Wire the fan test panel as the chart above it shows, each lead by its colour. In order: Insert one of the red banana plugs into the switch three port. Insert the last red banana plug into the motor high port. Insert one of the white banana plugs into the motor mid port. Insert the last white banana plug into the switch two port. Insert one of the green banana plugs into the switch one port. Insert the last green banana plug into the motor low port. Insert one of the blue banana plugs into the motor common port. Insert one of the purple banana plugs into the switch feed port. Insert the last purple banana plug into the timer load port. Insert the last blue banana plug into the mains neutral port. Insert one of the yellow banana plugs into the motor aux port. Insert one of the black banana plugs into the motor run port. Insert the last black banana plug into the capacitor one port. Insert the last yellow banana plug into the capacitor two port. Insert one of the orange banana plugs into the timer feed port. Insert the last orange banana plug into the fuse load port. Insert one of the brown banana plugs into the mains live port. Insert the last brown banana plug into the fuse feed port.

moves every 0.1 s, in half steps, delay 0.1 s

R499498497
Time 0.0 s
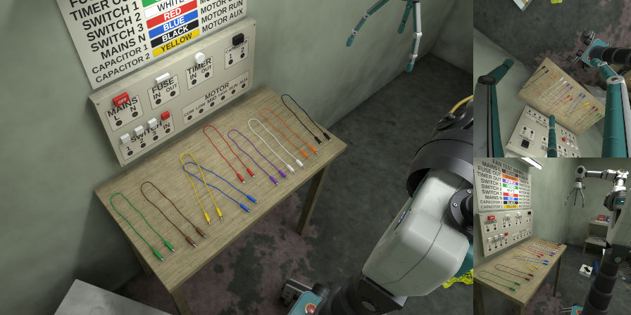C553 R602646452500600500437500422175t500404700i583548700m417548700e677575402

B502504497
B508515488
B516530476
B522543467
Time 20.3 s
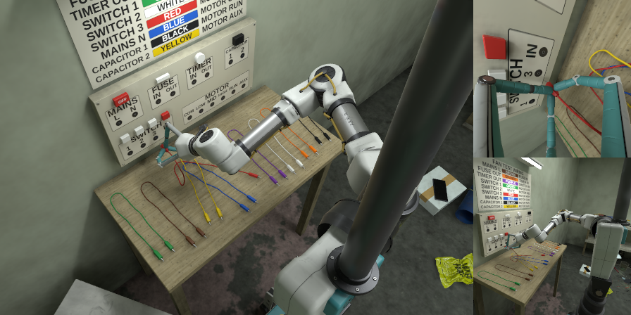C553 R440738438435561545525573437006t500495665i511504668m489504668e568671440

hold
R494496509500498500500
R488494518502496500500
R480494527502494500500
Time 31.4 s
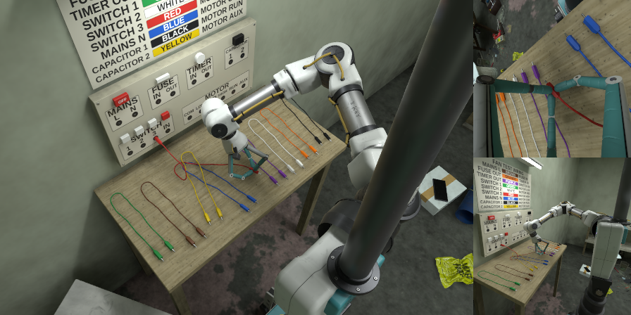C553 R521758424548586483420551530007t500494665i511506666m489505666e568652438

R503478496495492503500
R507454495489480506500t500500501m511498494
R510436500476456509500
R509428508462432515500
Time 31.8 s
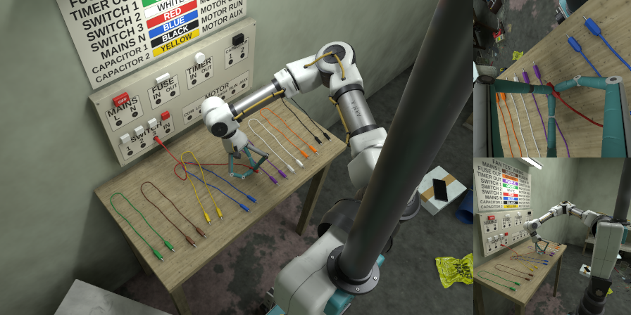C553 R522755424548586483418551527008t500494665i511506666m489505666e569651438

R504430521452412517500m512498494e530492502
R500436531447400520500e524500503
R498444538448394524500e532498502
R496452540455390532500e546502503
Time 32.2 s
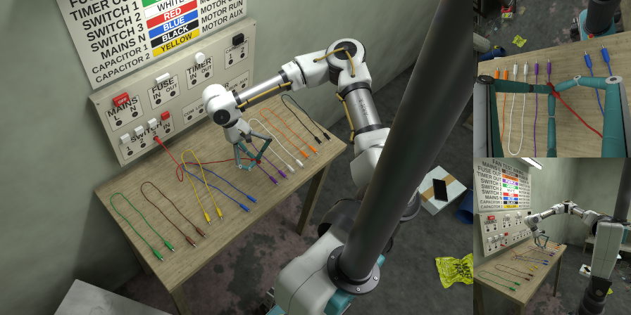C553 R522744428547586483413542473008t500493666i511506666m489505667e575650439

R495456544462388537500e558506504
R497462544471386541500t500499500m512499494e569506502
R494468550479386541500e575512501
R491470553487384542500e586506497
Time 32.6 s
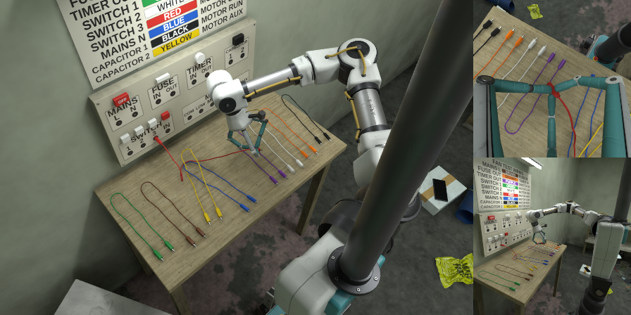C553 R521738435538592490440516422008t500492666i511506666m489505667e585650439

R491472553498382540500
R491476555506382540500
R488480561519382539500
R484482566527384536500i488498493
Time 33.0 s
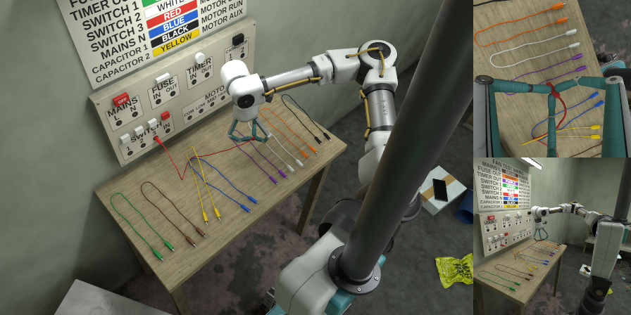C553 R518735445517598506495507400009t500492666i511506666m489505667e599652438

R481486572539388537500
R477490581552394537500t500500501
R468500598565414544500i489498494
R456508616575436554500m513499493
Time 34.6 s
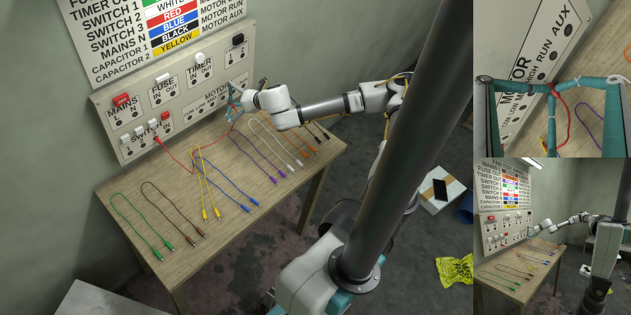C553 R495739491447564556544577453009t500491667i511506666m489506667e621671433

Rt500501499
hold
R498496500
R490496508
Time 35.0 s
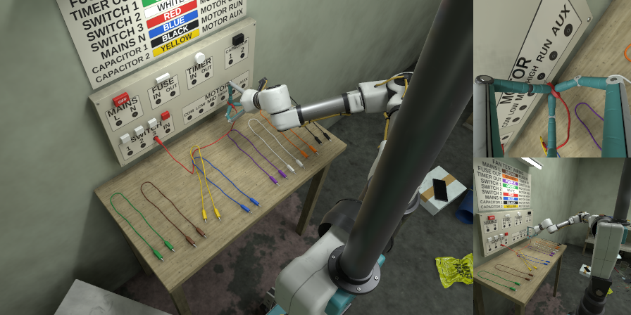C553 R495739491447564556544577453009t500492666i511506666m489506666e621671433

R485496515
R482500517
R485502511
R491502506
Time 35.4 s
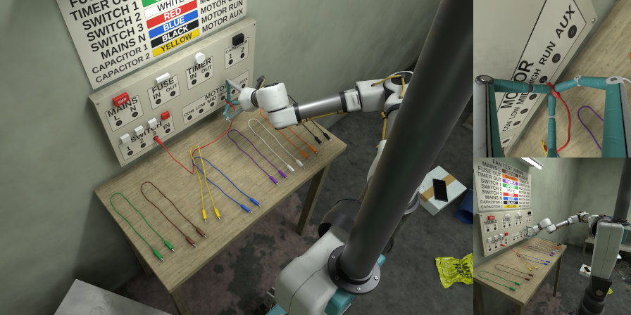C553 R493739493447564555544577453009t500492666i511506666m489506666e619671434

hold
R496496499
R496494497
R498492498504498503500t500500501
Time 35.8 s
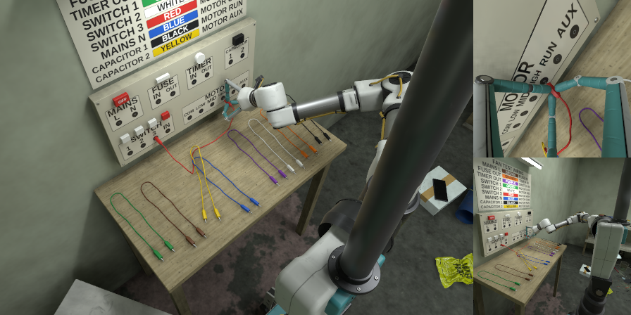C553 R492739494447564556544577453009t500492666i511506666m489506666e617671434

R498492498509498508500
R500492500519500518500
R500492500527500526500t500505495i491495495m509495495
R502494498532500531500t500505495
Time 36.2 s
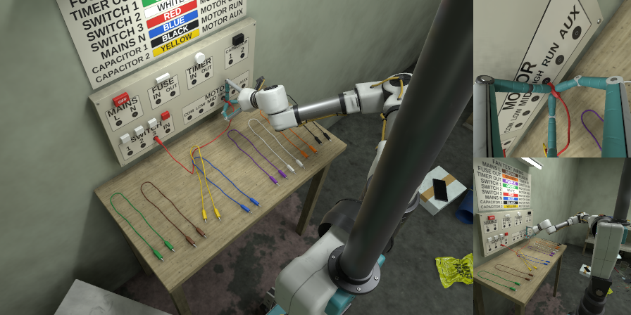C553 R492738495443556560538583459008t500493666i511506666m489506666e620675433

R501494496531500529500
R499498494522498521500t500501500i491497496
R499498494
hold
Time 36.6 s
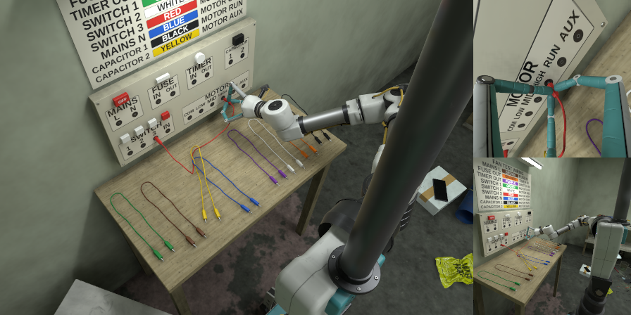C553 R492737495437541566528591470006t500495663i511504666m489504666e622680432

Rm510498495
hold
hold
hold
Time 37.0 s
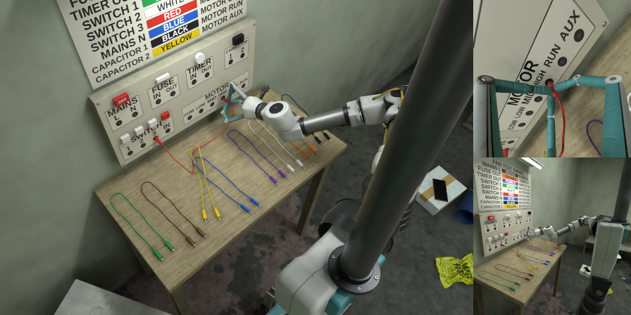C553 R492737495436539566527592471006t500495664i511504666m489504666e623681431

R498494498
R496494499t500503498i488496493m513496493
Rt500504498i487495493
R494496501m514496493
R493496505m514496492
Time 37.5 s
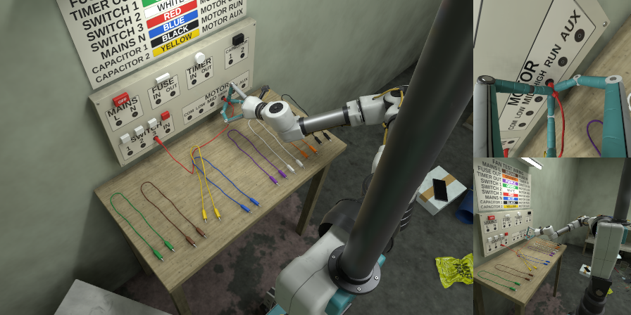C553 R491736495436539566527592471006t500496663i511504666m489504666e623681431

R490496508
R490496510
R490494510
R490494510t500502499
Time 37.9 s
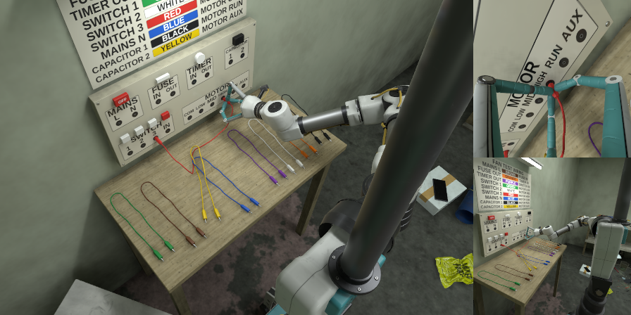C553 R490736496436539566527592471005t500496663i511505666m489505666e621682432

R488496508
R488498508i486495493
R490500508m514496492
R493498507t500501500i486495492
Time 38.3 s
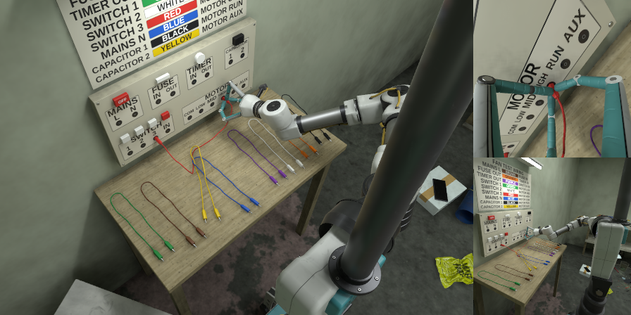C553 R489736497436539566527592471005t500497662i511505666m489505666e620682432

R492498509
Rt500501501
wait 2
R495498503i493497497m508498497
R498498502t500500499i500500501m501500500
R498498500t500499499m499500500
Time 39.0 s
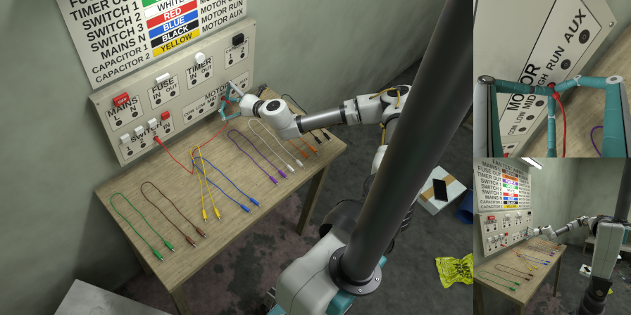C553 R489736497436539566527592471006t500497662i511506665m489505665e620682432

R500498498t500498500i501500500m499500500
Rt500497501i502501500m498501501
R506496491t500497501i503502500m498502501
R519486475496500497500t500488503i508506501m492506501
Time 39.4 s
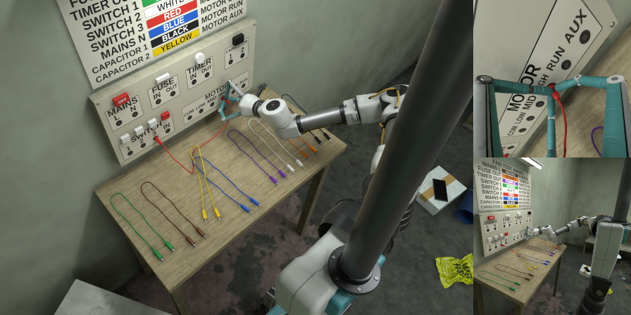C553 R489736498436539566527592471010t500494662i513506666m487506666e620682432

R537474459489502492500t500486504m492506501
R557462442473504484500t500488504i504503501m495504501
R571458433456506477500t500494502m500501501
R576462428438512473500i500500501e545428481
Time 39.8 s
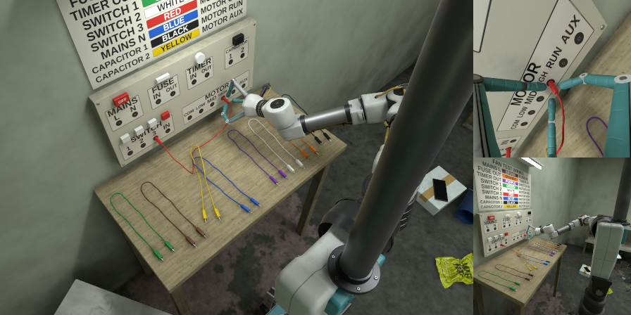C553 R495733492439547564530588464032t500479667i520511667m479512667e627676430

R576470426423524476500t500499501
R574476425412538480500
R570484428406554483500
R567488432404568480500
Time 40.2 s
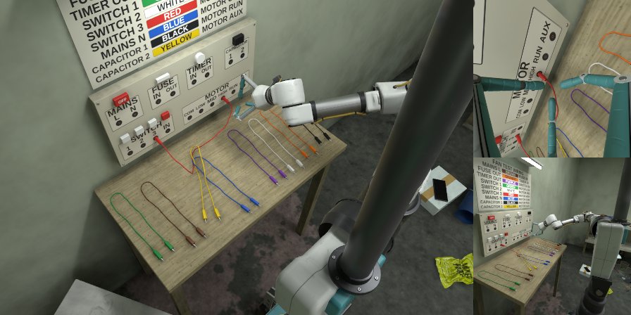C553 R508731481453575547531564430032t500478668i520511667m481511667e631667428

R564490436406578479500
R561492441411586474500
R560494445420592471500e446462524
R557498448427598467500e440464524
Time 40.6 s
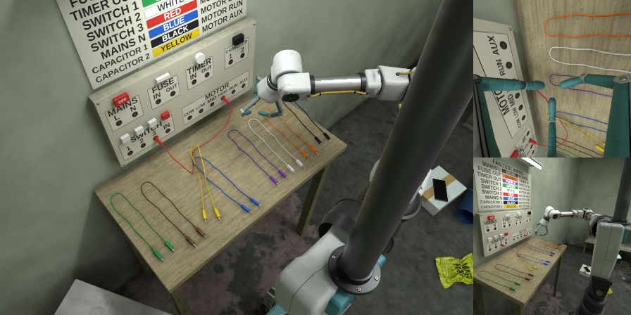C553 R520731470476595519500520402032t500478668i520511668m481511667e625661431

R555502452437602461500
R556506454444604456500
R553508458453604450500
R555512458460604447500
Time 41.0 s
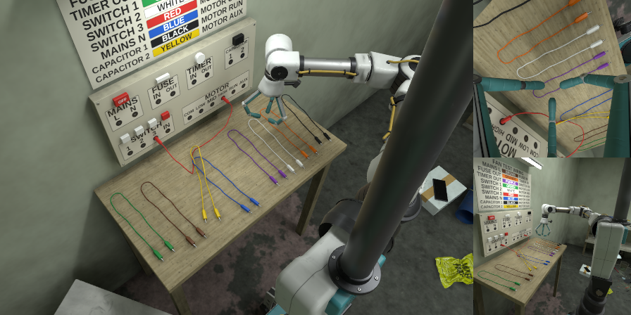C553 R529732463496600495455493411032t500478668i520511668m481511667e618657433

R553516458469604443500e450492516
R553520458476604438500e459492512
R555524458485606436500e467496510
R555526458493606433500e476502507
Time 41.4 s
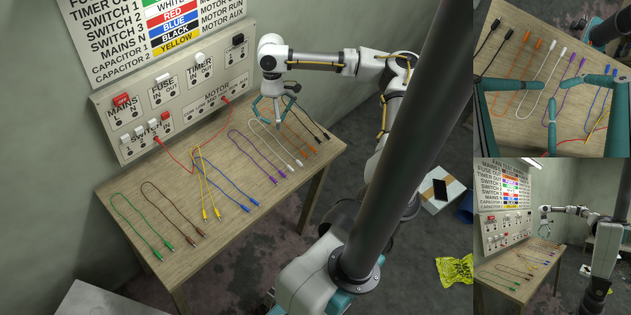C553 R540735454517594470410502456032t500478668i520511668m481511667e610656436

R558532457505606436500e498504502
R558536457515606438500e515508497
R558542455522606441500e530508492
R558548455528606444500e541508488
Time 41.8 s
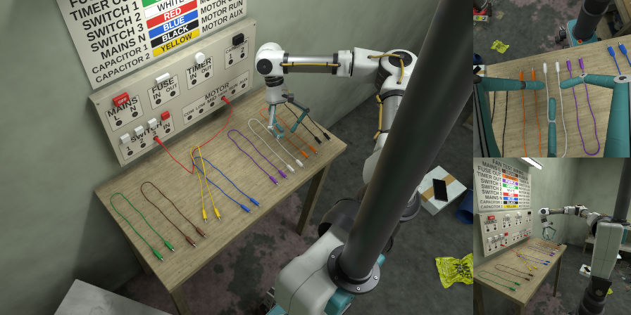C553 R550740447527587458407535511032t500478668i520511668m481511667e611656436

R555560458531604447500
R549570461530596451500
R537576471524572464500
R522572480515546477500
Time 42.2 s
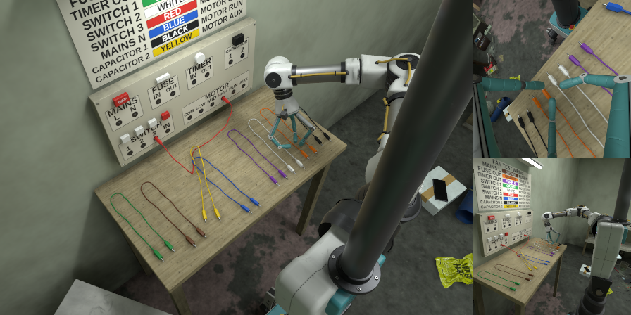C553 R558749441528586457439551561032t500478668i520511668m481511667e617658434

R513552488509524487500
R506530493
hold
hold
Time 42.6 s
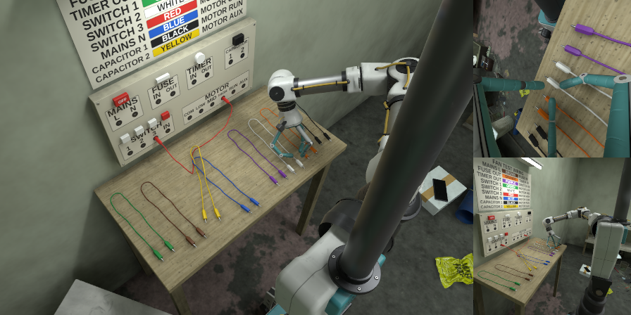C553 R560758439529585457453552572032t500478668i520511668m481511667e617661434

hold
hold
R516498499510516492500
R531500500522532484500
R540502502538558475500
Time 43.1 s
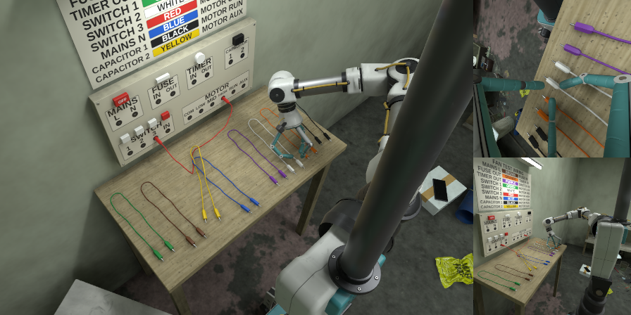C553 R561758439529586457457551574032t500478668i520511668m481511667e619661433

R541504500549576469500
R533508499556588466500
R525512497555588468500
R515520497541566478500
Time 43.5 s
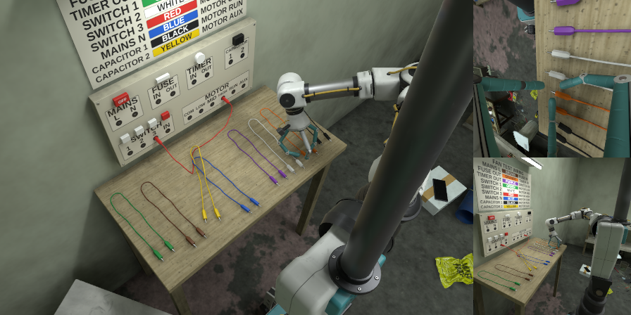C553 R567759441528590467490537592032t500478668i520511668m481511667e626662431

R509522496
R503522496511516494500
R500516498504506499500
R504510501
